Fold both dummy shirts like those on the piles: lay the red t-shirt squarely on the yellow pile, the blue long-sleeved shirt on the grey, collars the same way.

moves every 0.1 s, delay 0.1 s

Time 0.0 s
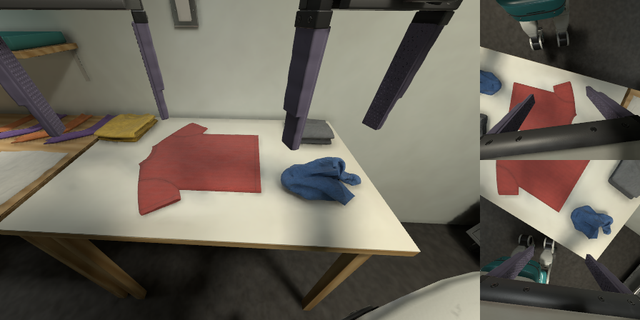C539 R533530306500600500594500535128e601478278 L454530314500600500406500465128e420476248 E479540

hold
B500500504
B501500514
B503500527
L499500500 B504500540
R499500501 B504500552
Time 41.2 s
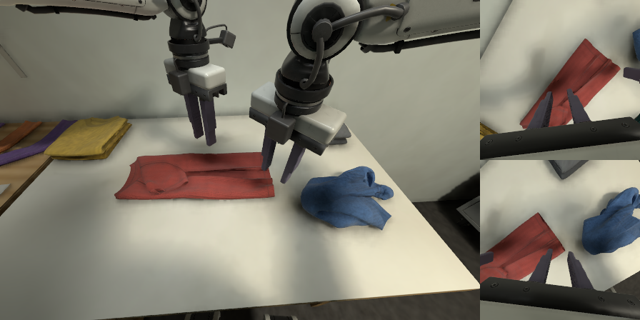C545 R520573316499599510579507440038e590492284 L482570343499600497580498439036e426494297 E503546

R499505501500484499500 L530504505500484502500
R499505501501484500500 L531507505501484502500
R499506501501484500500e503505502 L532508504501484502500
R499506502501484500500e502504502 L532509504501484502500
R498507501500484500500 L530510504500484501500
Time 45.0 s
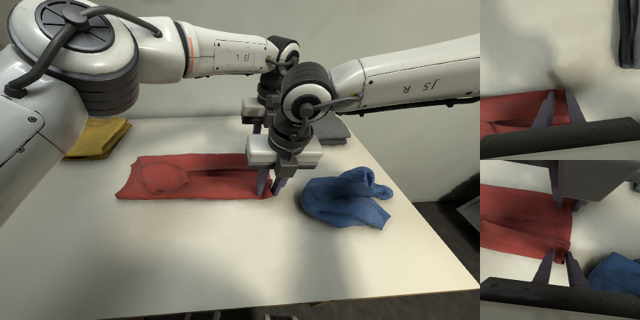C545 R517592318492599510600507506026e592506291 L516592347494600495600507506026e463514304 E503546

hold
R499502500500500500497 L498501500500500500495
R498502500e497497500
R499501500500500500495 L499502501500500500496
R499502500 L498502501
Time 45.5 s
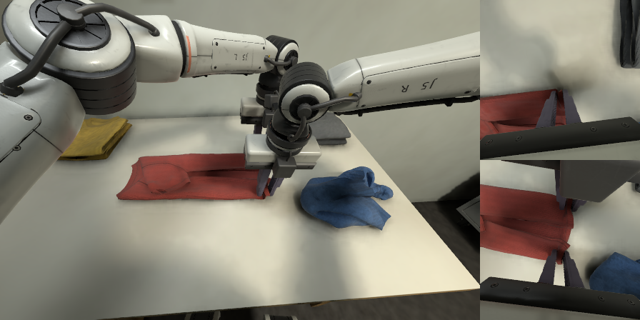C545 R516592318492599510600508506012e591505291 L515592347493600495600507506013e462513304 E503546

R499502500500500499494 L498502500500500500494
R497502500500500499494 L496501500500500500494
R496502500 L496502501
R497502499499500500500 L497502501
hold
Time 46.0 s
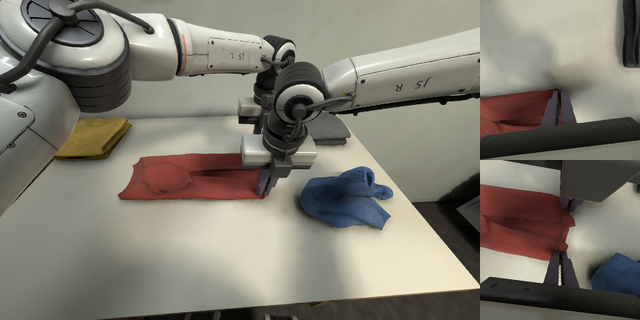C545 R515592318492599510600507506006e590505292 L513592347493600495600507506007e460513304 E503546

R500502500500500500490
R500501500 L499501500
R500494500500500499500 L499494500500500499500
R500487500 L499486501
R499482500500500498500 L499482501501500498500
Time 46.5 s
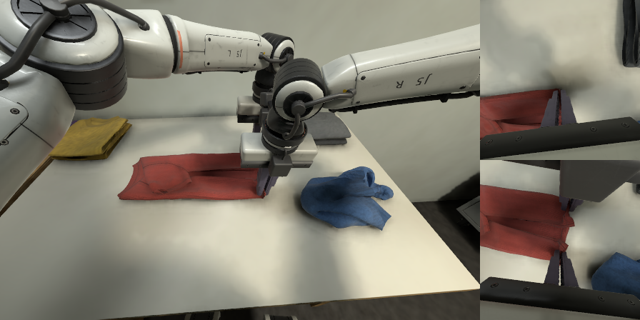C545 R514589317493599510600506506004e589504291 L513589347494600494600506505006e459511304 E503546

R500481501500500498500 L500481500
R500482500500500498500 L499481500500499498500
R500483500500500498500 L500483499
R499489500 L500489499500500499500
hold
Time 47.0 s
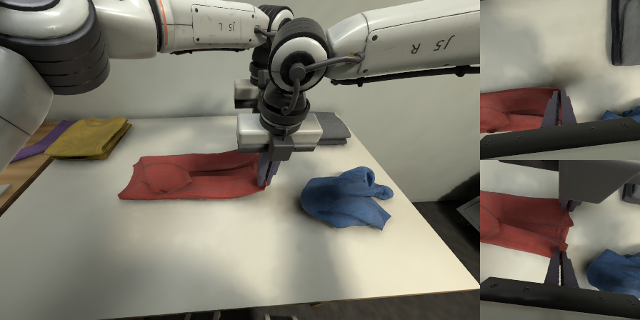C545 R514580318496599510600503506004e588500290 L513580347497600495600503506006e457506303 E503546

hold
hold
hold
R501492500 L500493500
R502484500500500499500 L501485500500500499500
R503481500500500498500 L502480500
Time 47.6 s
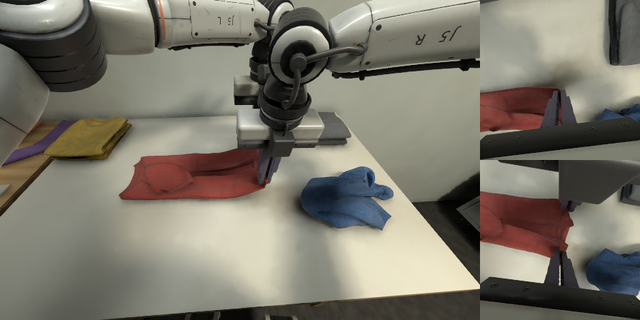C545 R515577317497599510600503506004e588499289 L513577347498600495600502506006e456505302 E503546

R502482500e498490494 L502481501500500499500
R502482500500500499500e498490494 L503481501500500499500
R502481500500500498500e499491495 L502481500500500499500
R502481500e498492496 L502481500500500499500
R502482500 L503482500500500499500
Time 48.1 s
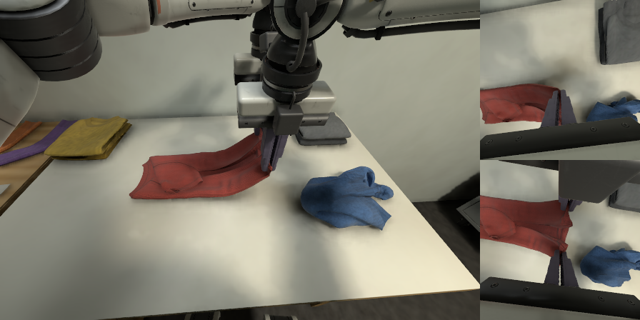C545 R516566317499599510600500506004e587494286 L514566347500600495600500506006e458502301 E503546

R503482501500500499500 L503482500500500499500
R503481500500500498500 L502482500500500499500
R502481500 L501482500500500499500
R501482500 L502481500500500499500
R502482500500500499500 L503481500500500499500
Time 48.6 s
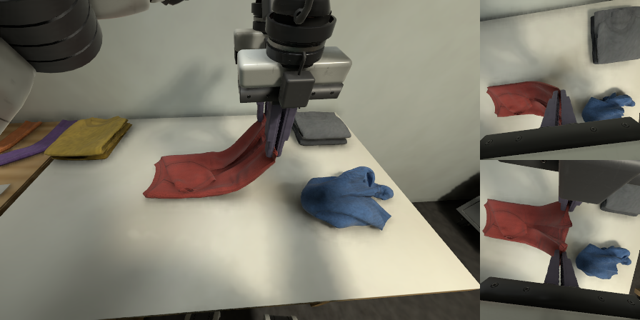C545 R517556318501599510600498506004e587491284 L515556347502600495600498506006e461500299 E503546

R502483500500500498500 L502483500500500499500
R501490500 L501490500500500499500
L500497500
R500500500
hold
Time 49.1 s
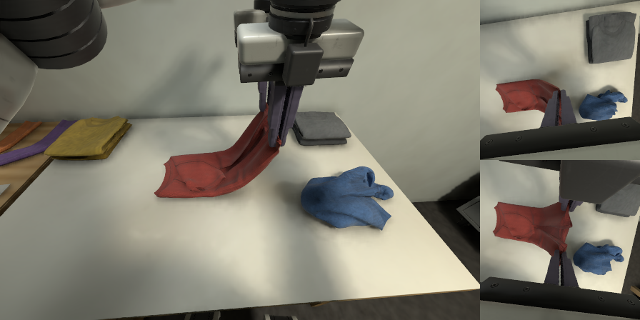C545 R517552318503599510600497506004e586489283 L516551347503600495600497506006e462499298 E503546

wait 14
Le498506504
Le497509506
Le497509505
R508499501500500499500 L508499501500500498500
R520498501500500497500e511498493 L520499501500500496500
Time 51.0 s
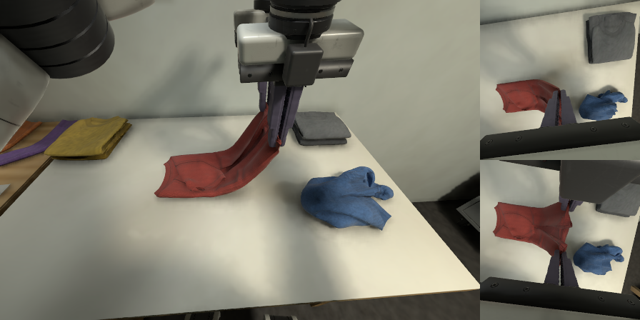C545 R518552318503599510600497506004e586489283 L516551347504600495600497506006e462503299 E503546

R526498501500500496500e513497491 L525499501501500495500
R524499501500500496500 L524499501501500495500
R518499501500500496500 L518499502501500494500
R515499501500500495500 L515499501500500494500
R510499501501500495500 L510499501500500494500
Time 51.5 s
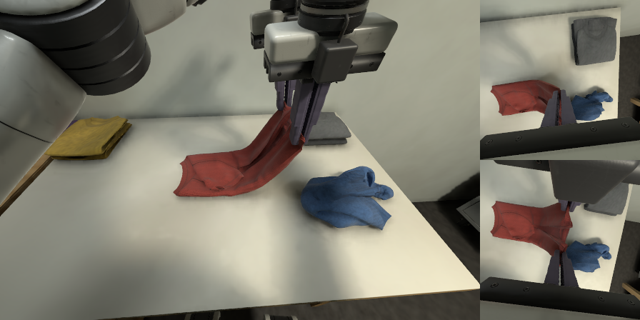C545 R529551318509599510599490506004e591488280 L527551348513599496599487506006e469505298 E503546

R506500501501500496500 L507500501501500494500e487501507
R501501500500500497500 L500500501501500496500e483501508
R495501500500500498500 L495500500500500498500
R489502499501500499500 L489501499500500499500
R483502499 L483503499500500499500
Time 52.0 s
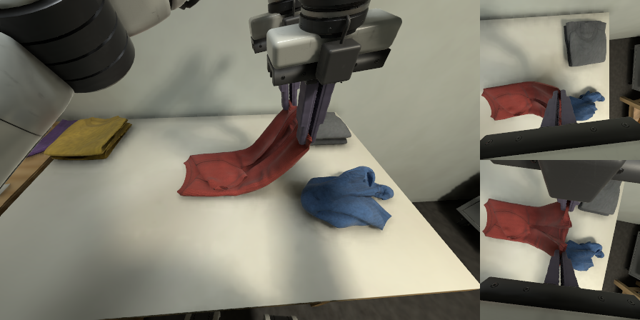C545 R530551318515598511599485506004e588487281 L528551348520598496598480506006e460505301 E503546

R477503498501500499500 L477503499
R473504498501500499500 L473504498
R471505498502500500500e475495505 L471505498500500499500
R470505498e474496504 L470505498
R471505498501500500500e474498505 L470505498
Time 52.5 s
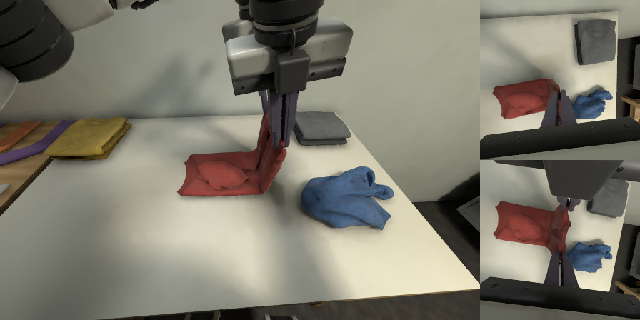C545 R516553318516598514598484505004e575486284 L515553347522598497597478506006e441504304 E503546

R472506498501499500500e474500505 L472506498
R473508499 L474508498499500499500
R475509499502500500500 L475509499
R476511499 L475511499500500499500
R475513499501499500500 L475513499500500499500
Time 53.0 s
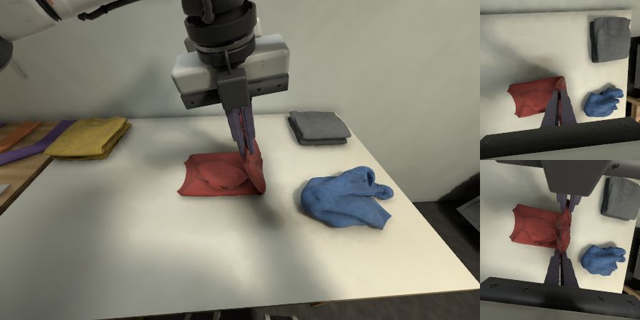C545 R502557317516597516598483505004e562486287 L500557346523597496597477506006e425507303 E503546

R475516499501499500500 L475516499500500499500
R475517499502500500500 L476517499500500499500
R482513499 L482513499
L492505500
R500501500 L499501500
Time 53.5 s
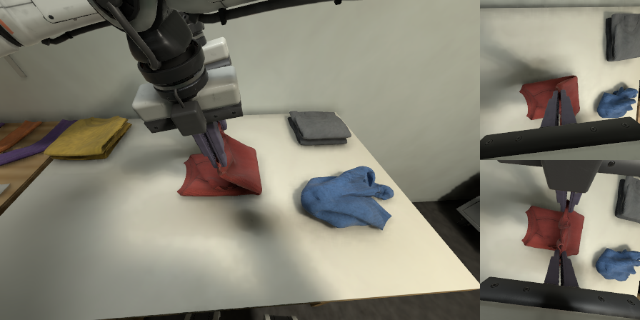C545 R490565316516597518598482505004e552490289 L489565346525597497597475506006e414511301 E503546

hold
hold
hold
hold
Re503510507
Re505519514
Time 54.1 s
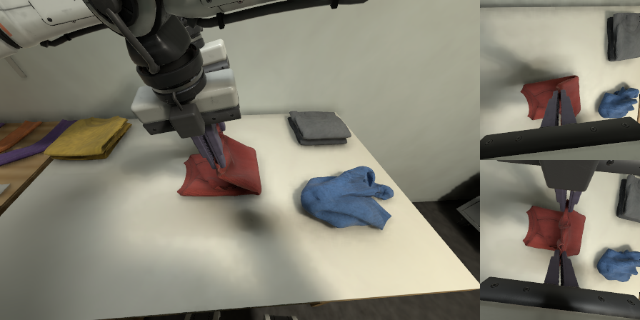C545 R490565316516597518598483506004e553491290 L488565346525597497597476506006e414511302 E503546

Re504523515
R498502500e500521512 L498502500
R489509500501500500500e491517508 L489509500500500499500
R480516500e482512504 L480516500500500498500
R477518501501500500500e480509501 L477519500500500497500
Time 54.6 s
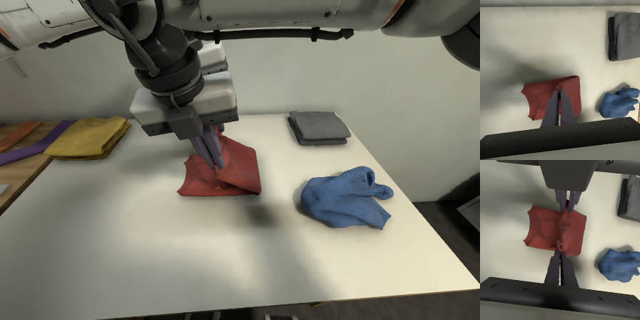C545 R487567316516597519598483505004e550501295 L485567346526597497597475506006e409513300 E503546

R479518501502499501500 L480518501500500497500
R483517500 L483517500500500498500
R486517500501500501500 L486516500500500498500
R488516500501500501500 L488516501500500498500
R490515500e492512503 L490515501500500498500
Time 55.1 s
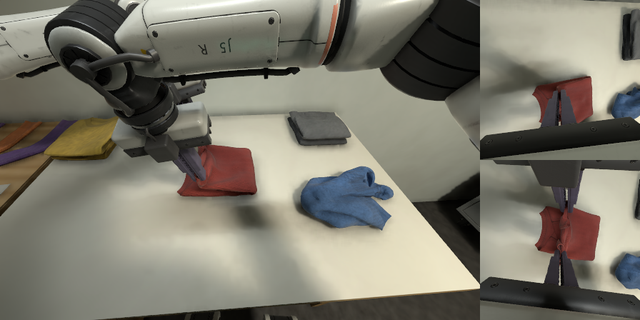C545 R477577317515597521599484505004e542506296 L476577346530595497595470506006e400519297 E503546

R492514500501500500500e493511502 L492514500500500498500
R493514500501500500500e494509501 L493514500500500498500
R494513500501499501500 L494513500500500498500
R496511500 L496512501500500498500
R499507500
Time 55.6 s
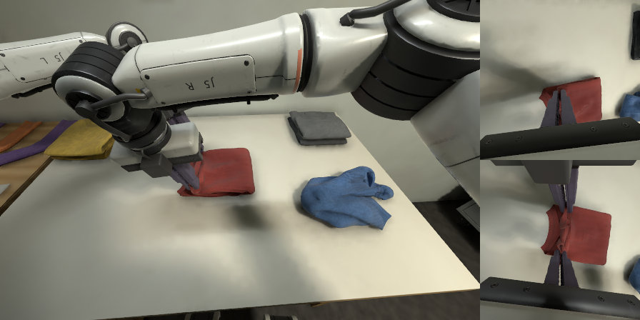C545 R473584317513597522599485506004e539511297 L471584346534594497594466506006e395524295 E503546

L500502500
R500500500
hold
hold
R500499500501500500510
R500499500501500500506 L499499500500500501504
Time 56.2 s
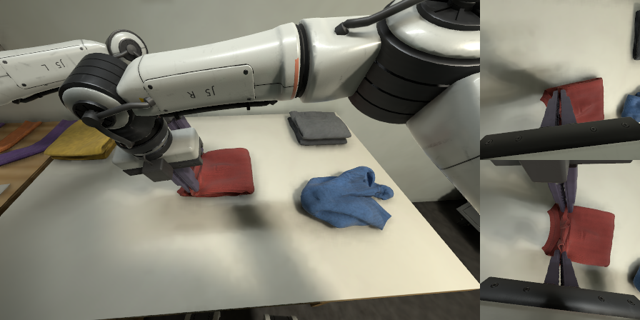C545 R473586317513597522599485506004e539511297 L471586346534594497594466506006e395524295 E503546

R499499500500500501516 L499499500500500502514
L499499500500500502500
R498499500500500501519 L498500500500500502514
R497499499500500501500 L497500500500500502500
R497500499500500502500 L497499500500500503500
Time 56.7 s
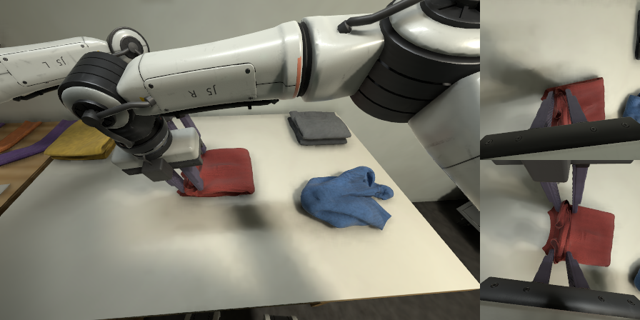C545 R472585317512597523599487506029e539511297 L471585346531595497595469506031e396523296 E503546

R495500500499500503500 L495499500500500504500
R493500500499500505500 L492500499500500505500
R489500499500500505500 L488501499500500506500
R486500499500500505500 L486500499499500506500
R485501499500500505500 L485500499499500506500
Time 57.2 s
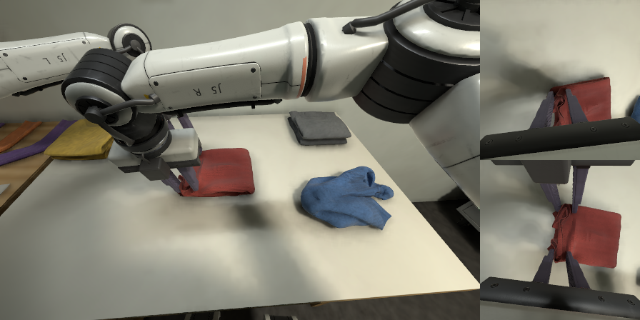C545 R468585316504597522600494506029e540512297 L466585346523597497597478506031e397521296 E503546

R487501499500500506500 L486500499500500506500e501492499
R490500499500500506500 L489500499500500506500
R493499500499500505503 L493500500500500506500
R497497500499500504500 L496498500499500505500
R501494499 L499494500499500504503
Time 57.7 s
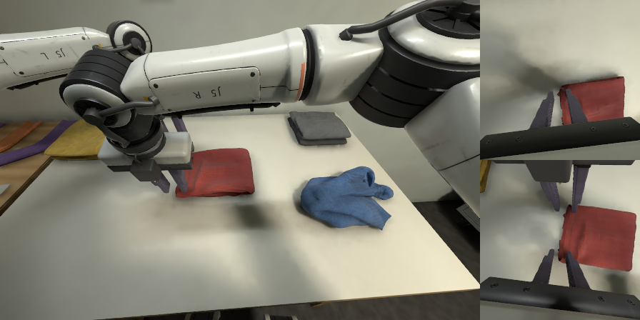C545 R462585316495598521600504506029e541513298 L460585346512599496599488506031e399518296 E503546

R505489498499500502500 L500488500500500504500
R508483497499500502500 L500483501500500504504
R510478497499500502500 L501478502500500504500
R512476497499500502503 L501476501500500504500
R515473496 L502473502500500504500
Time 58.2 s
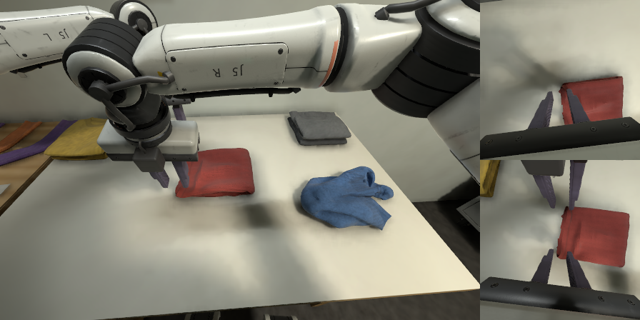C545 R466577315491598520599508506035e549509298 L460576346505600496600496506035e403513297 E503546

R517473496499500501500 L502473502499500504500
R511483498 L501483501
L501495500
R499500500500500500500 L499500500
R500500500
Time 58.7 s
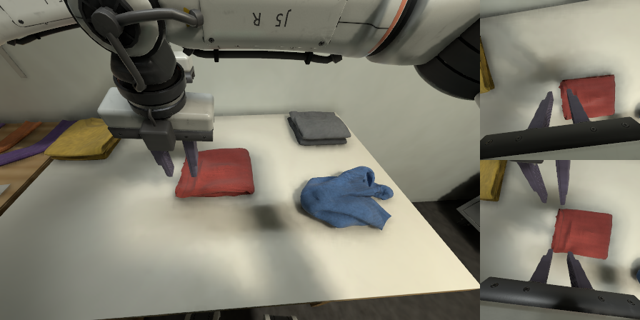C545 R471568313489598519599510506035e554506298 L461568346500600495600500506035e407509298 E503546

hold
R502500500500501500503
R515497498498505499500 L501500500
R529492496496509499504 L503500500
R536490496496510499500 L505500501
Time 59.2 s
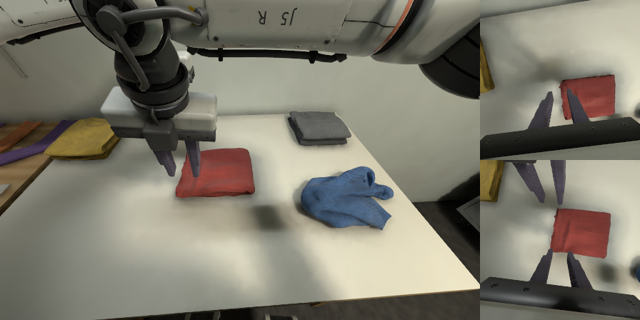C545 R476567313491598518600509501039e559505298 L461568346500600495600500506035e408509298 E503546

R537490496496511499500 L506500501
R537491496496511499500 L507500500
R537492496495511499504 L509500500500500500503
R537493496495511499500 L512501499501500501500
R537493497496511498500e529495491 L516501497501501501505
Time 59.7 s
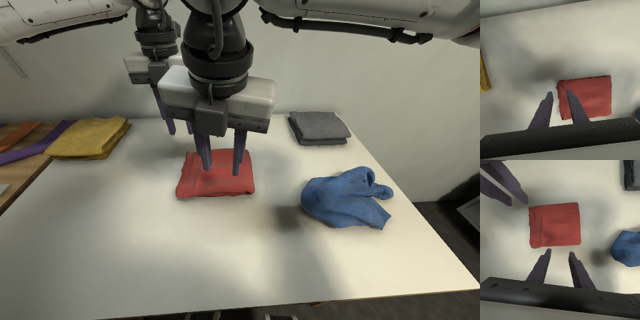C545 R496562311494599512598508479043e576504295 L465568347500600495600500507035e411509300 E503546

R538493497496511498500 L522501495501501501500
R538494497495511498504 L527501493501500501500
R539496497495511499500 L532502490501500502500
R539496497496511499500 L534503489501500501503
R539497497496511499500 L535503488501500501500
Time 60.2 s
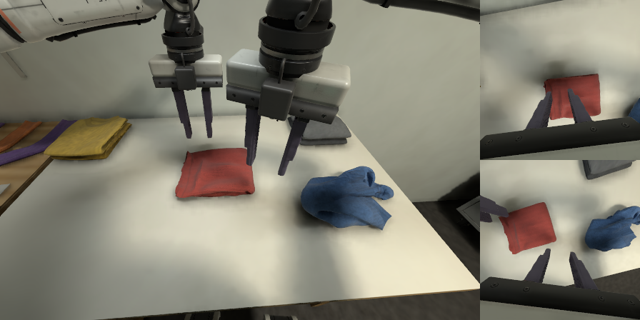C545 R517558309498600505591504459047e593504289 L479568343497600497600503506043e421507302 E503546

R539498498496511498500 L535503488501500501500e526494504
R540500498497512499500 L533504489501500501500
R540500498499514499503e530503480 L529504490501500501504
R540500498499515499500e530503477 L524504491501500501500
R540500498500515500500 L519504492501500501500
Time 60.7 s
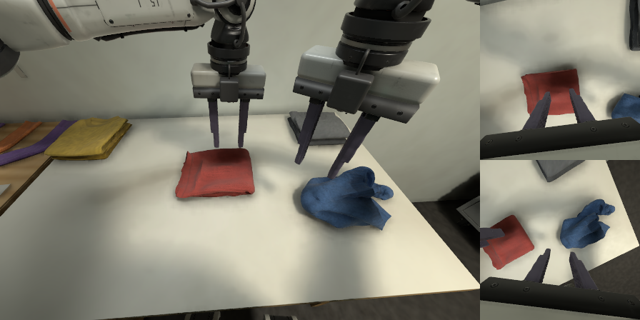C545 R539558308500600500579500438048e609506279 L497571337495600499600505506047e434506304 E503546

R541500498500515500500 L513505494501500501500
R541500499500515499500 L510507495
R542500499500516499500 L508509496500500501500
R542500499500516499500 L507511497
R543500499500515500500 L506512497
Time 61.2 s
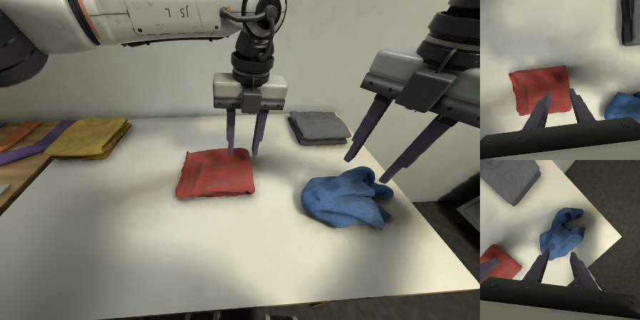C545 R562558307500600501557501418050e623512266 L503574334493600500600507506047e439507305 E503546

R542500500500515500500e517508474 L505513497499500501500
R543500500500515499500 L504514497
R540499500500514499500 L502513498500500501500
R525500499499509499500 L500508500
L500503500
